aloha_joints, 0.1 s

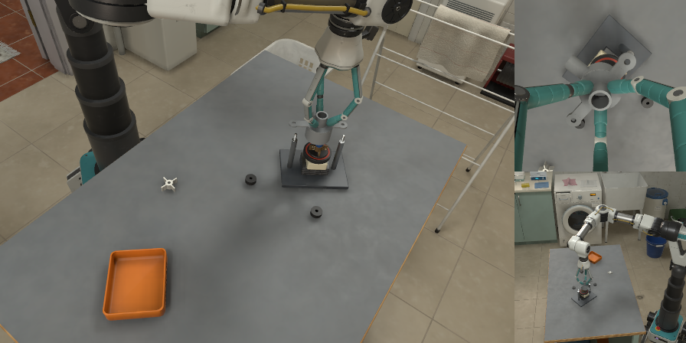R joints -32 98 23 89 -83 80 -78, 433 -540 154, 0 0 -100, -17 -98 0, 20, tips 0 -15 199, 13 8 199, -16 10 199. Torso joints 427. Base. Camera 64 -1062 706, 27 59 -76, 94 -34 7
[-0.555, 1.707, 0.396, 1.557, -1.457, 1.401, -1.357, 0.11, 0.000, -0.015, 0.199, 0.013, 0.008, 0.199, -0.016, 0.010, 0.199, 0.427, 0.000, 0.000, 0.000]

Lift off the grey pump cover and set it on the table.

[-0.562, 1.712, 0.374, 1.718, -1.486, 1.359, -1.195, 0.03, 0.000, -0.008, 0.197, 0.007, 0.003, 0.197, -0.008, 0.005, 0.197, 0.427, 0.000, 0.000, 0.000]
